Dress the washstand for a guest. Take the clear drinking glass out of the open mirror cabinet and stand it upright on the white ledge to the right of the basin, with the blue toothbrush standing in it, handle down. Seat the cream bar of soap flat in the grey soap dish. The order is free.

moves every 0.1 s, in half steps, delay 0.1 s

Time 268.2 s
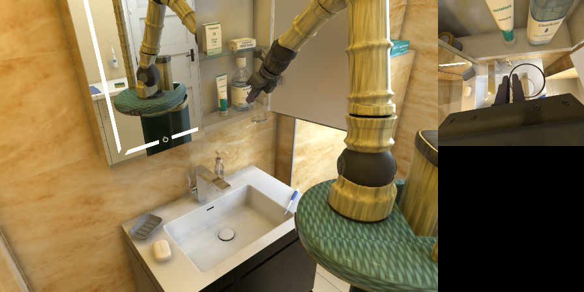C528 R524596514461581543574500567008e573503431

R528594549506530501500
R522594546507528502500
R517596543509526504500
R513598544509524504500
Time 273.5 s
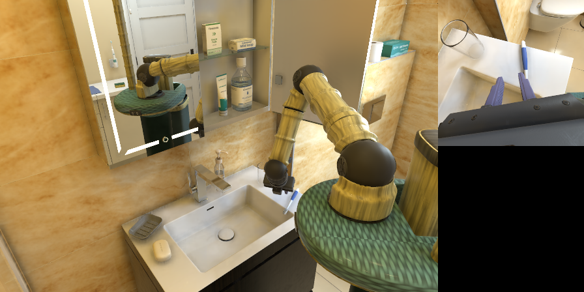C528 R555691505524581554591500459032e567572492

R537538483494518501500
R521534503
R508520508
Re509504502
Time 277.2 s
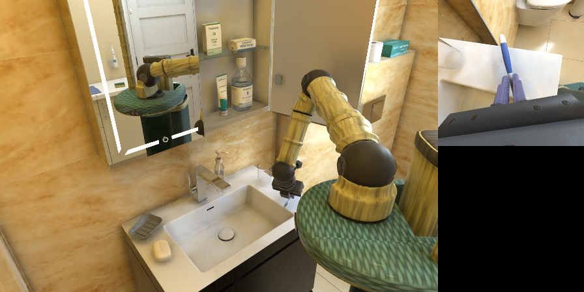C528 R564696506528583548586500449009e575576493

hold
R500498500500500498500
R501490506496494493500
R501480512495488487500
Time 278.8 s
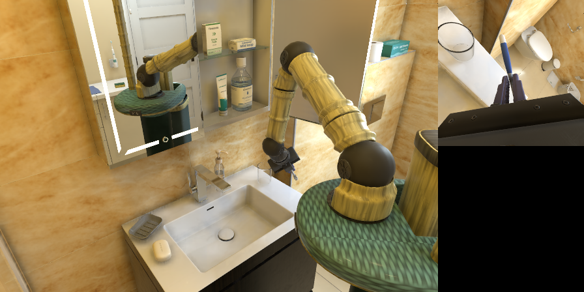C528 R566671520544575549582444511009e554551482

R501468520489474474500
R498468519489472474500
R498470517487472474500
R498470517487474474500
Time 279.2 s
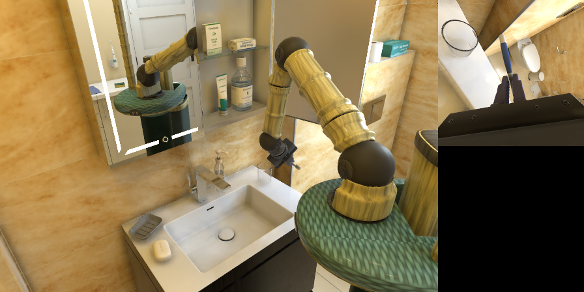C528 R566665524548570553566432531009e549547478

R498470519489474474500
R498472517489472474500
R496474517489472474500
R494474518489474474500e491490490
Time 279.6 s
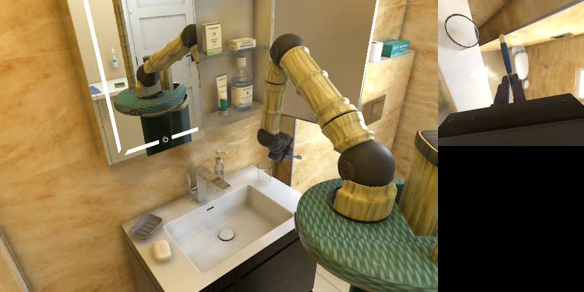C528 R565659528550566557544425549009e545545475

R494476518487474474500e494492491
R496476517488474476500e489490490
R496478516490472476500
R491478515489472474500
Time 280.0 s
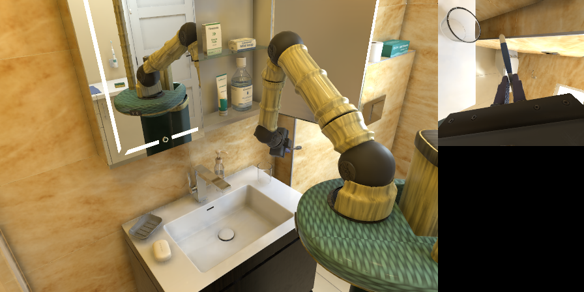C528 R564654531550561561518424562009e543543473

R491480515487474474500
R489482515487474474500
R489484515489472474500
R487484515489472474500
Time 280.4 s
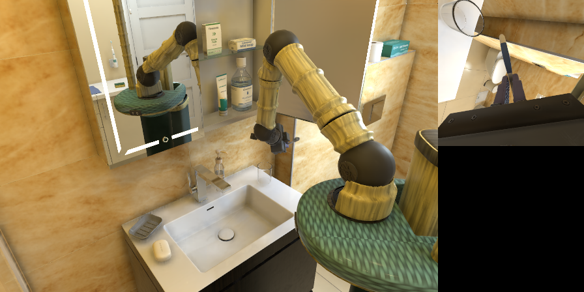C528 R562650535548558566490429570009e539542471

R487486514488472476500
R484490512488472476500
R486494510489474474500e491502496
R482496509489474474500
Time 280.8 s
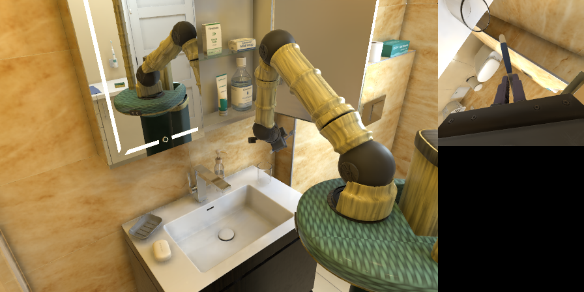C528 R559648537545555571463440571009e537542469

R480500509490474476500
R477504508488472476500
R474510504487472474500
R474512502490474476500
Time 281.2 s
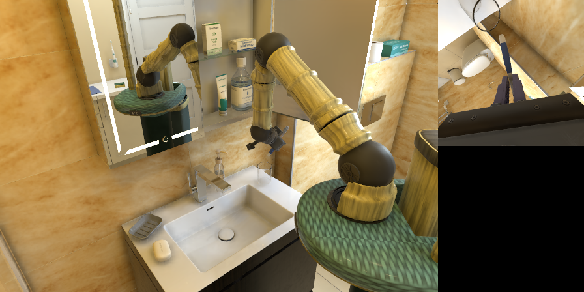C528 R554649539540553574439456565009e533544468

R477514499491480482500
R484514500495486487500
R489508499496492493500
hold
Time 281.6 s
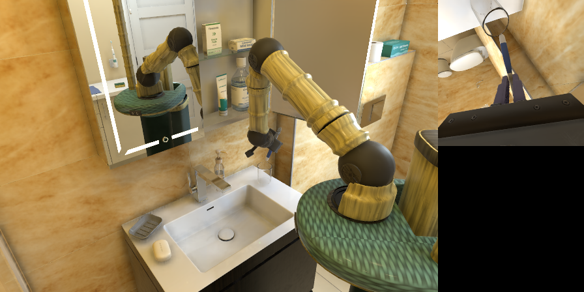C528 R550651539537553576427466559009e529546468

hold
hold
R499518502
R495538505
R493558506e490554525
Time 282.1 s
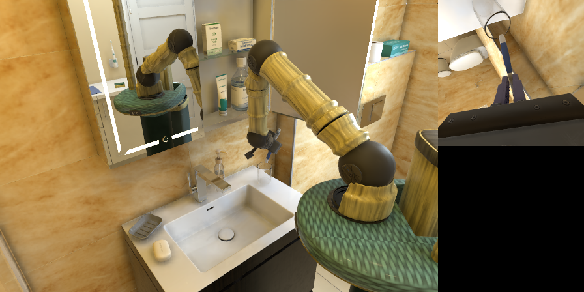C528 R549655539537553576427466559009e528550469

R491570506e491562529
R493572506e490566527
R493568504e489564521
R495554503
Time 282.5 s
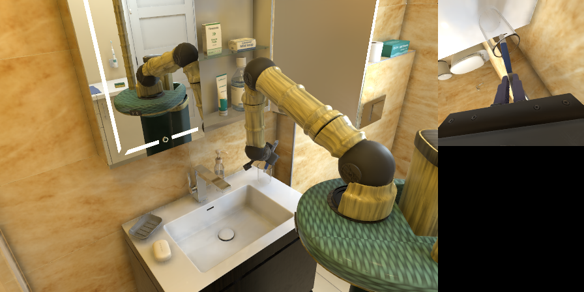C528 R548670541538553576427466560009e526564475

R497536503
R497524503
R498520500
R498512500
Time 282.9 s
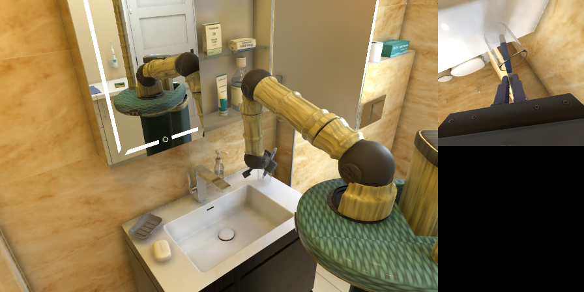C528 R547676541537553576427466559009e524569476

R500504500500500500519
hold
hold
hold
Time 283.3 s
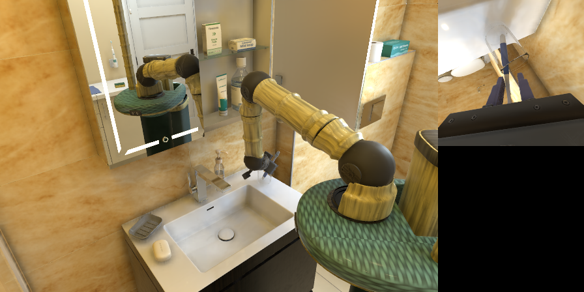C528 R547678541538553576427466559028e524571477

hold
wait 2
R492490485
R484478469
R475466450e486460477
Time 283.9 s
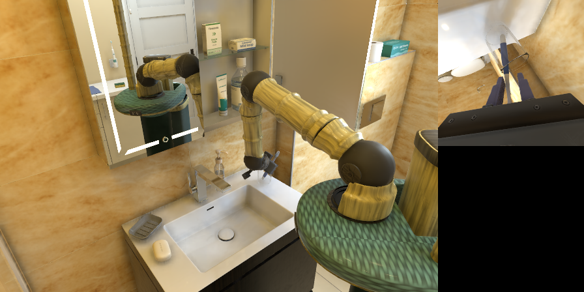C528 R546676539537553576427466559028e523568475

R472462437499500502500
R469460423492502508500
R466462414486502512505
R464464406483502514500e505426460
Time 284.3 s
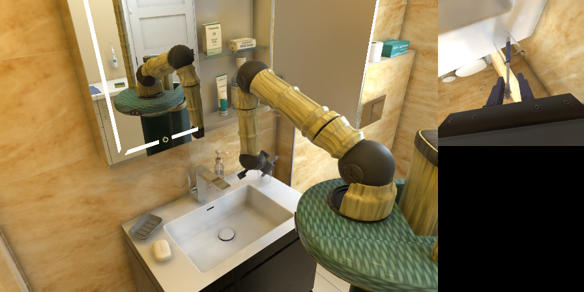C528 R539668525535557574429465561028e520555467

R465466399480504517506e513424460
R465466399480504519500e514426457
R463466398480502519506e515428453
R460468397478504520500e519432450
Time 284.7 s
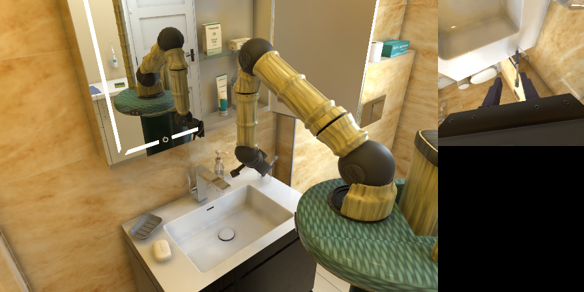C528 R532661504528571565435465567045e523539458

R459468399478504518507e519436450
R455474400476504520500
R447480400475504523507
R438488406473504523500
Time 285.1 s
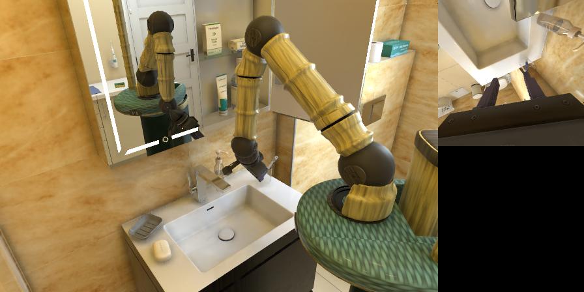C528 R522654482518584552441467574059e526527447

R427496411471504526507
R421508421471504526500e506492492
R415518430471504526507
R409530442470504528500
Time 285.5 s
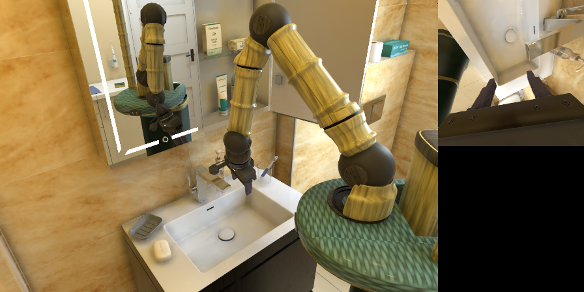C528 R507654463503594534449473582073e527525444

R404538452470504528507
R403544464471504526500
R398550472472504528507e482564560
R396556478472504528500e487580573
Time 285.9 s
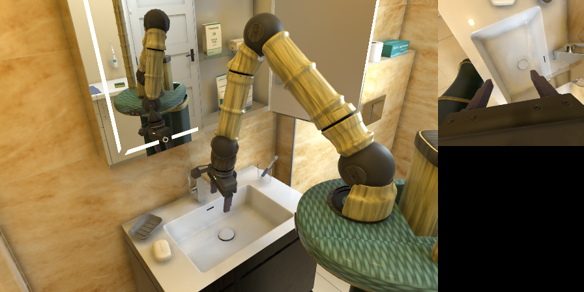C528 R486663454485598514456481588087e522534452

R397558484473504525506e492590576
R398558486473504525500e494600576
R400556486474504527506
R404556487475504525500
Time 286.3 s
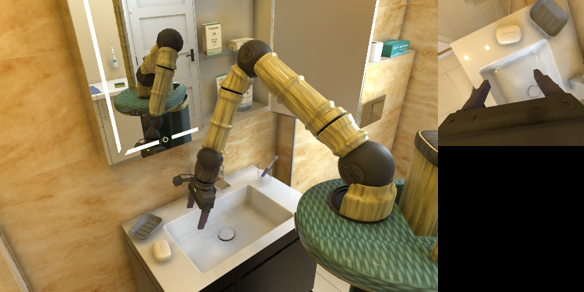C528 R465675449468595495461491592099e520554466

R413558489479504522505
R423560488485502516500
R437560489491502513500
R454552491494502508500
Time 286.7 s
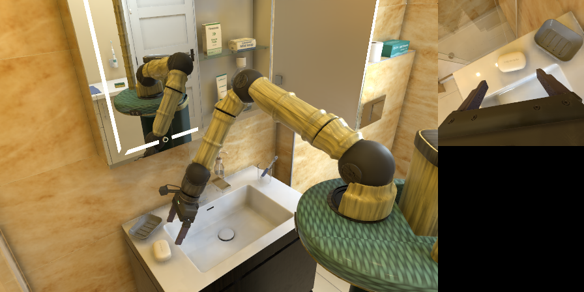C528 R447688446456588483463499593104e516574471

R472538495
R487520497
R496508501500500502503
hold
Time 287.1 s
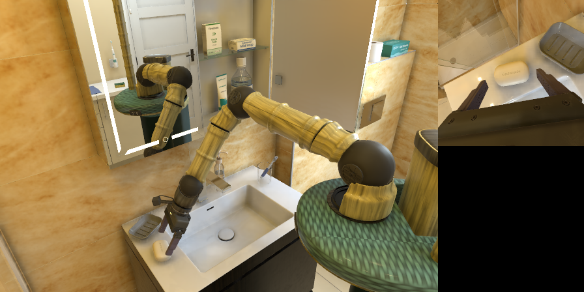C528 R442695445454587482463500593105e513581471

hold
hold
hold
R495510497
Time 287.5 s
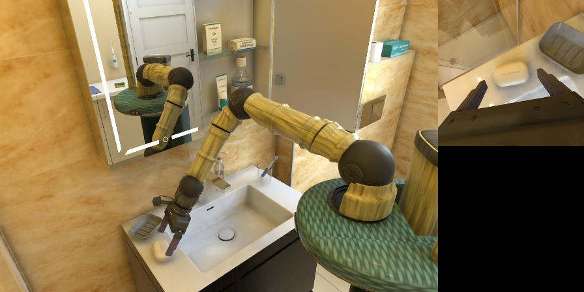C528 R442695445453587482463500593107e514581472

R491522496
R488526495
R488524495
R488520495
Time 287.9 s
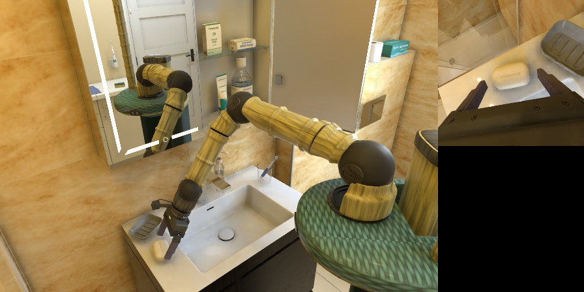C528 R440699444453587482463500593107e511586470

R493516496
hold
R498502500
R500500500500500500471e502500501
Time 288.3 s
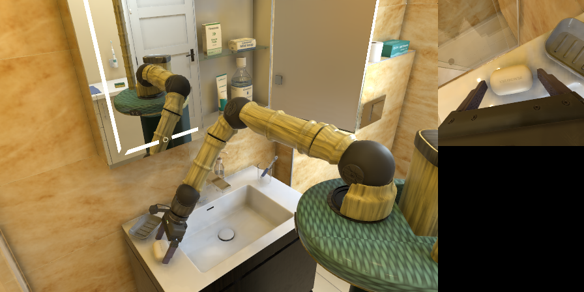C528 R439702444453587482463500593107e510588469

Re502500501
hold
R500498500
hold
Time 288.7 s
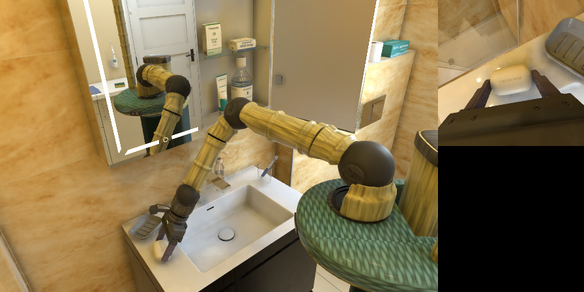C528 R439702444453587482463500593084e510588469

hold
R500496500
R500488500500500500490
R500478500
R500468500
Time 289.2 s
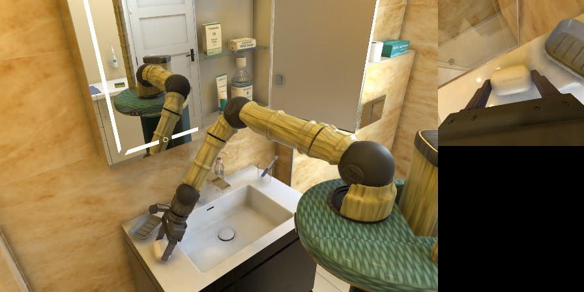C528 R438700444453587482463500593084e510586469

R502462500
R502464500
R500474500
R500486500
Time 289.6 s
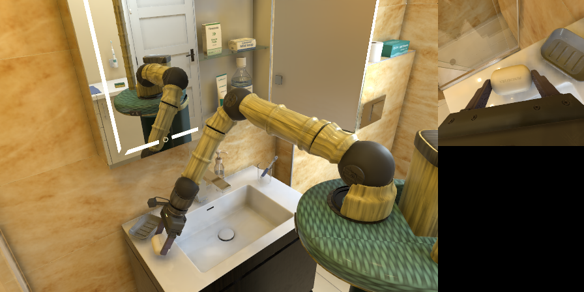C528 R439694444453587482463500593083e510580468

hold
hold
hold
R492498510500510500500e506510509
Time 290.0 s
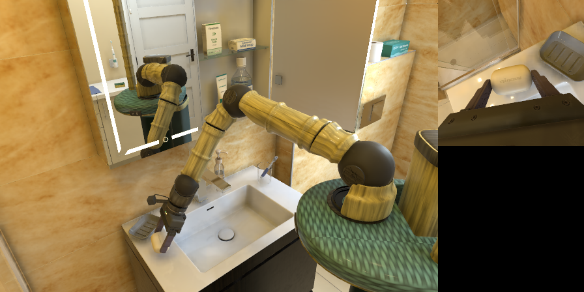C528 R439692444453587482463500593083e509578467

R485498522500518500500e510518514
R478496536500528500500
R472494544500534500500
R468496547500536500500
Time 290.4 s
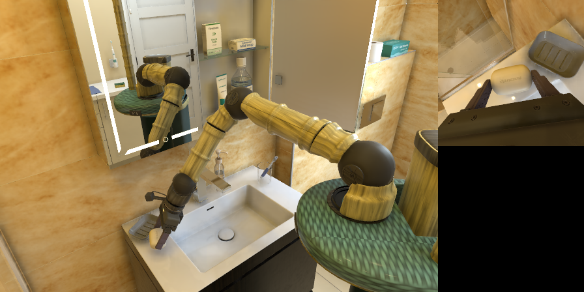C528 R435692449451587489478500598083e511580469

R467496549500538502500
R467496549500538502500e501526506
R469496549500538500500e493522498
R471498548500538500500
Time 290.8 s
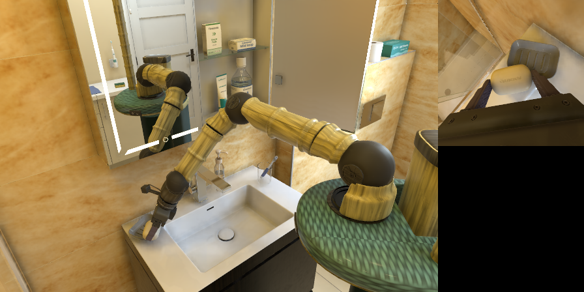C528 R427691461450587505510500599083e511585470

R470498545500538500500
R470498546500538500500
R472496544500534500500
R479498538502528500500
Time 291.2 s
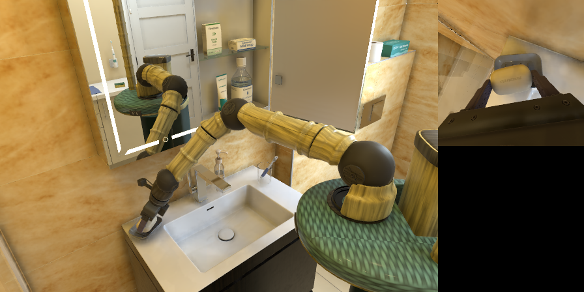C528 R421691471454587518537501593083e507589466

R484498527502520500500
R491498515500512502500
R499498504500504502500
R502498500
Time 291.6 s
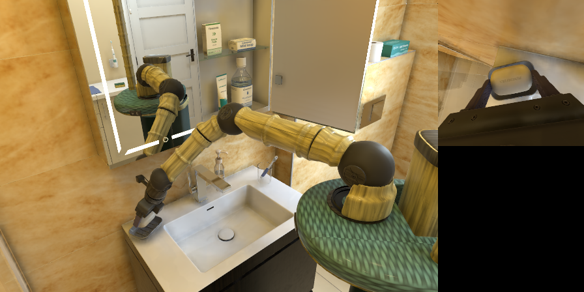C528 R418691475455587523546500589083e505591465

hold
hold
hold
R501508498
R501520496
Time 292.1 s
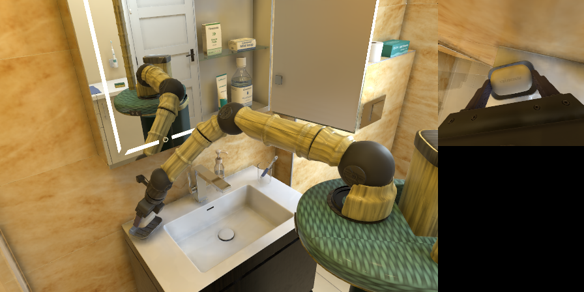C528 R419692474455587523546500589083e505591464

R501526496
R500524498
R500520502
R502516501e498520500
